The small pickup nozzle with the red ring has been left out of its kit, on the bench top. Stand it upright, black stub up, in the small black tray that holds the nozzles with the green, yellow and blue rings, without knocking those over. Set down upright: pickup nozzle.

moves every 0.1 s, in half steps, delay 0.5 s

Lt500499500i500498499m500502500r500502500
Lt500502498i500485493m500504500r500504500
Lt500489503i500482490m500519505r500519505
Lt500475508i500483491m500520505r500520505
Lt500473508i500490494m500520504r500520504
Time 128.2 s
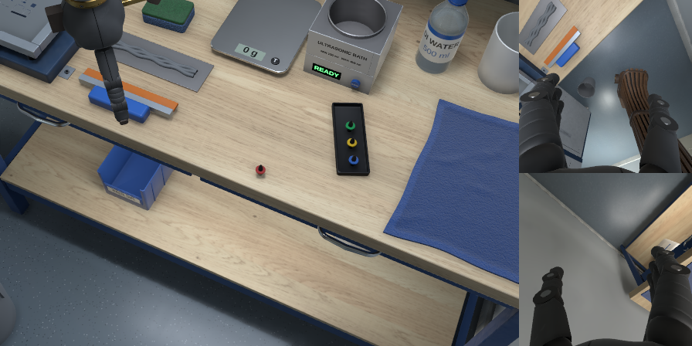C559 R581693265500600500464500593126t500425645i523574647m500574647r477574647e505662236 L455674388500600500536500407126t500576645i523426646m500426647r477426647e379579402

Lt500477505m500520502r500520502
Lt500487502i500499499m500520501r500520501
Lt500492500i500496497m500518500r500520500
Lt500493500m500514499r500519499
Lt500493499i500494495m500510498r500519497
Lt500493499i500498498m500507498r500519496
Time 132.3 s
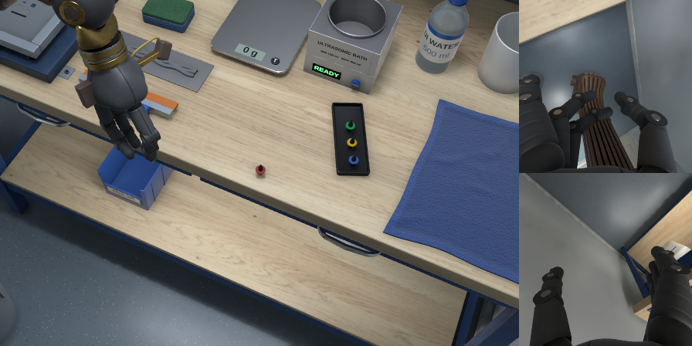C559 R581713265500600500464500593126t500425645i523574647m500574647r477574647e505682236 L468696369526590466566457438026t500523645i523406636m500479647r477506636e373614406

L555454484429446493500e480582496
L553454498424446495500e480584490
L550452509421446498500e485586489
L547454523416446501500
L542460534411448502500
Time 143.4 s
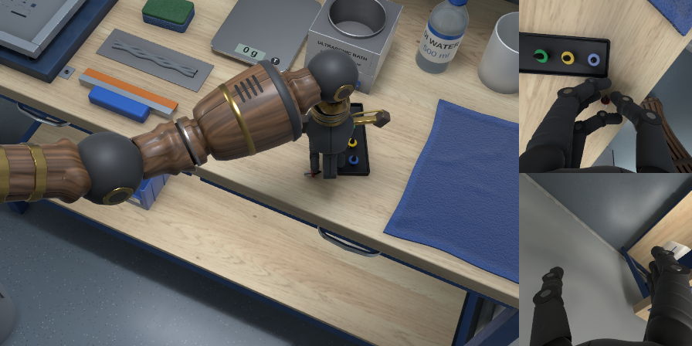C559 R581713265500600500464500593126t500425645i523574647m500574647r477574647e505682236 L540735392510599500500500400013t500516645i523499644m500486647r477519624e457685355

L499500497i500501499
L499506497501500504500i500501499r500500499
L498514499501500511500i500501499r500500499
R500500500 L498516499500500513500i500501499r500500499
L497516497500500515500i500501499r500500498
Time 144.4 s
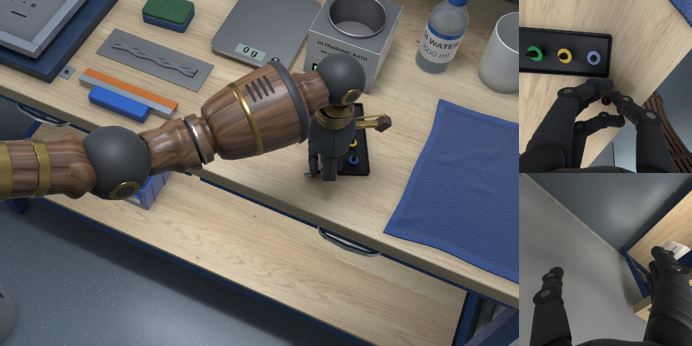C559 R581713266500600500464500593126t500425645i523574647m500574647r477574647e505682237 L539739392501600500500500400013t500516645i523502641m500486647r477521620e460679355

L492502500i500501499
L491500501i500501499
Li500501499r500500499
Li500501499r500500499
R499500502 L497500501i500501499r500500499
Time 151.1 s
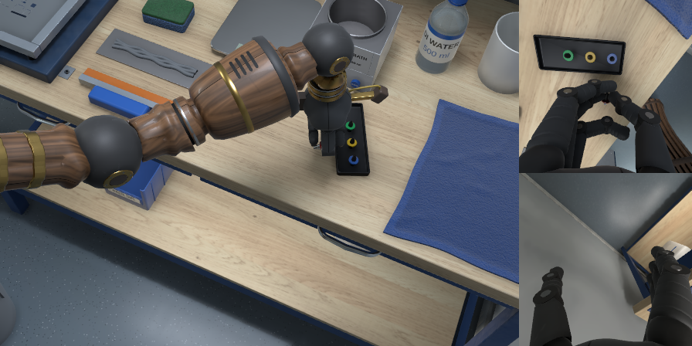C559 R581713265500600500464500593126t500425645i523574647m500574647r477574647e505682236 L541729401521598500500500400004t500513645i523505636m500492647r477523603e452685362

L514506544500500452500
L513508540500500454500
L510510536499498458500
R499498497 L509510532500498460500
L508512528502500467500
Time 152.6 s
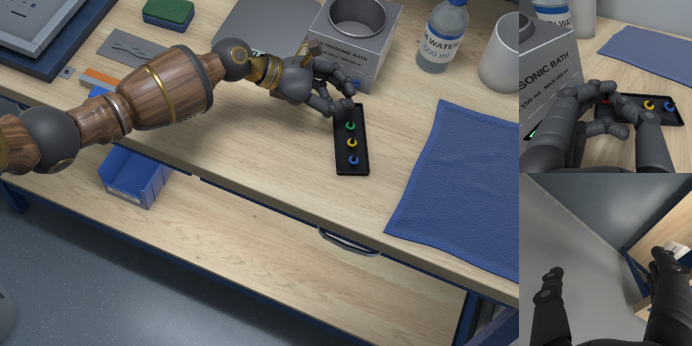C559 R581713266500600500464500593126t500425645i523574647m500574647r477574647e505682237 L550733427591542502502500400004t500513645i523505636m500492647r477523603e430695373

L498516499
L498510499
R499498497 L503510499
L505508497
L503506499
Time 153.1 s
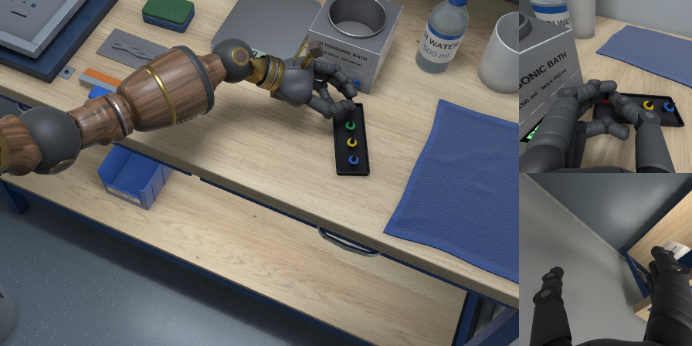C559 R581713266500600500464500593126t500425645i523574647m500574647r477574647e505682237 L550735426590543502502500400004t500513645i523505636m500492647r477523603e431695373

L500502500
R498498499
hold
R498498499 Lt500504500m500498500r500500499
R499498502 Lt500503499r500500498
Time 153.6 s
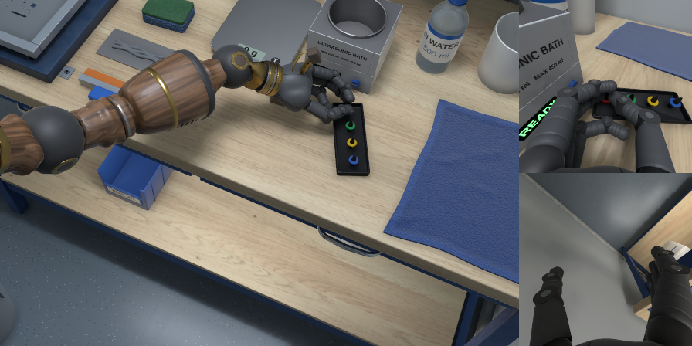C559 R581713265500600500464500593126t500425645i523574647m500574647r477574647e505682236 L550738426591542502502500400004t500513645i523505636m500492647r477523603e433694372

L500500500t500503499m500498500
R501500504 L500500500t500504499m500498499
Lt500503500m500498499r500500498
L497498501t500502501m500498500
Lm500497500
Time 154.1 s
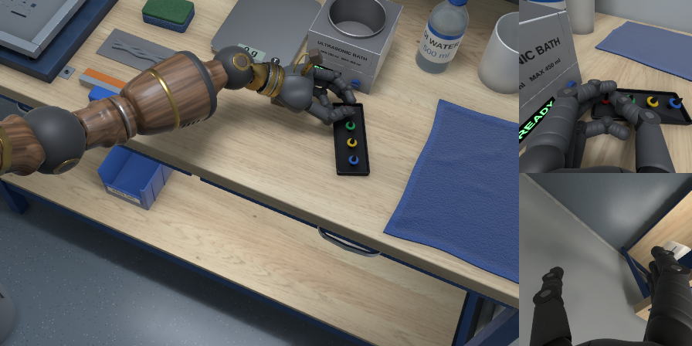C559 R580713265500600500464500593126t500425645i523574647m500574647r477574647e504682236 L550738426591542501501500400006t500515645i523505636m500491647r477523603e433694372

Lt500500501m500497500r500499499
L503498499m500497500r500499499
Lm500497500r500499498
Lm500496500
hold
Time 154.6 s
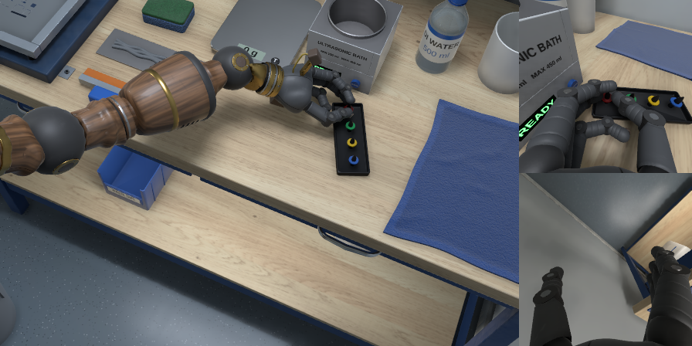C559 R580713266500600500464500593126t500425645i523574647m500574647r477574647e505682237 L550739426590543502502500400012t500519644i523505636m500488646r477523600e433694372

Lm500496501r500500499
hold
hold
Lm500499500
L501500498
hold
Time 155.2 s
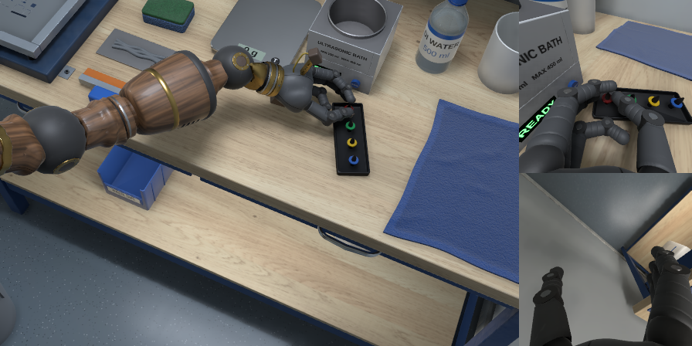C559 R580713266500600500464500593126t500425645i523574647m500574647r477574647e505682237 L550738426590543502502500400019t500518645i523505636m500482646r477522598e433694372

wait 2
L498490499
L496480499
L492466498
R500498500 L486454498
L473446500
L460442500
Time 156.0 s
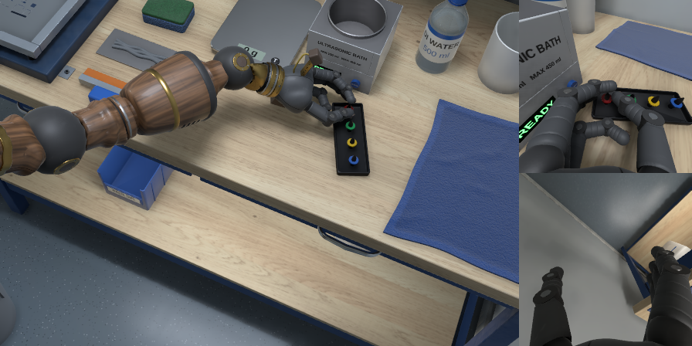C559 R581713265500600500464500593126t500425645i523574647m500574647r477574647e505682236 L550738426590543502502500400020t500518645i523505636m500481647r477522597e433695372

L454444500
L452452500
L458464500
L471476499
L485488500
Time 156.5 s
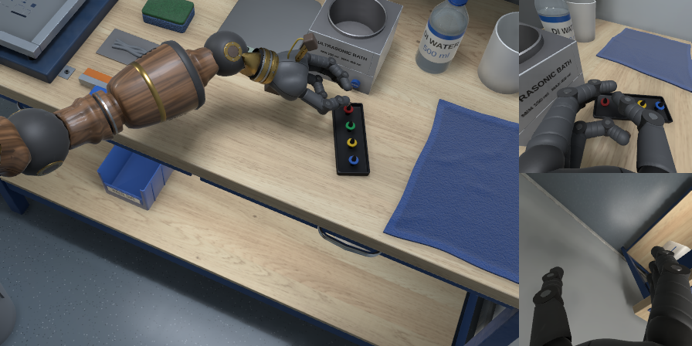C559 R581713265500600500464500593126t500425645i523574647m500574647r477574647e505682236 L545726426590543502502500400020t500518645i523505636m500481647r477522597e423698374

hold
hold
L500498500
hold
hold
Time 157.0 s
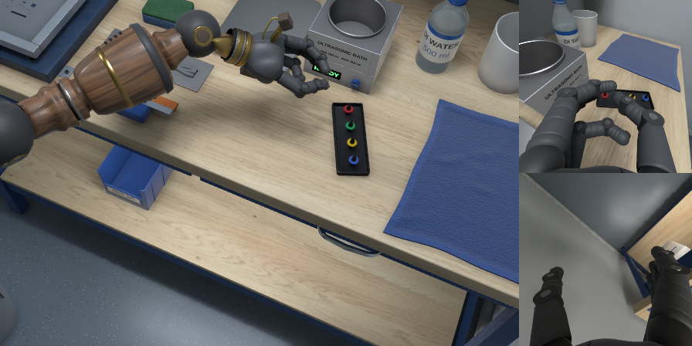C559 R581713265500600500464500593126t500425645i523574647m500574647r477574647e505682236 L535717426590543502502500400020t500518645i523505636m500481647r477522597e411700378

hold
hold
hold
hold
hold
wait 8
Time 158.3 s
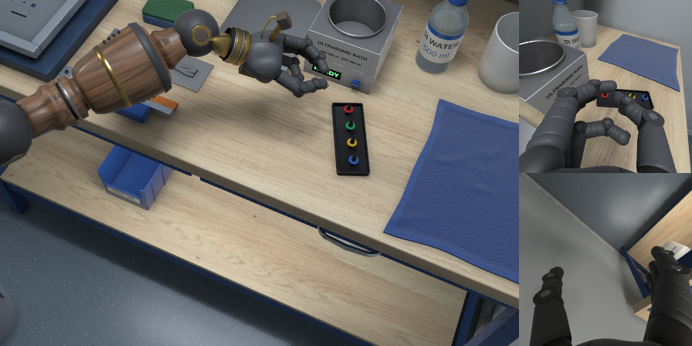C559 R581713265500600500464500593126t500425645i523574647m500574647r477574647e505682236 L535717426590543502502500400020t500518645i523505636m500481647r477522597e411700378

hold
hold
hold
hold
hold
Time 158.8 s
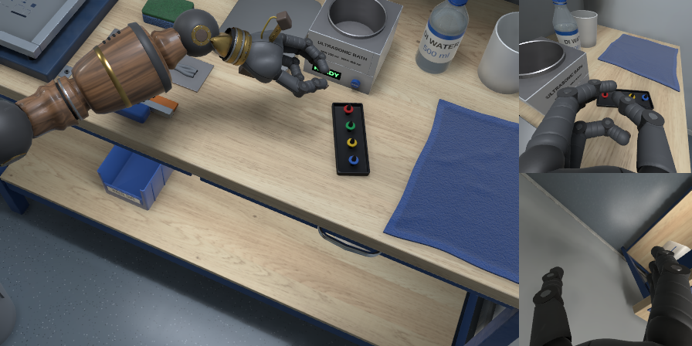C559 R581713265500600500464500593126t500425645i523574647m500574647r477574647e505682236 L535717426590543502502500400020t500518645i523505636m500481647r477522597e411700378

done
